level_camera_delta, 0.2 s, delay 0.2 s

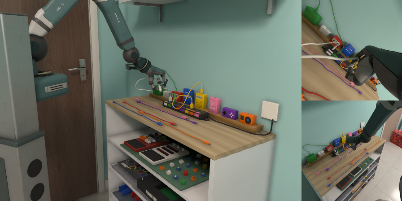R 51 254 1252, 25 97 3, 83 -23 51, 2, tips 18 34 107, 18 57 108, 7 45 63. Base. Camera 376, 0 24 97, 100 -1 0

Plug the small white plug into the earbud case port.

R446502586512488501498t502515492i503487492m500500500 B500500500
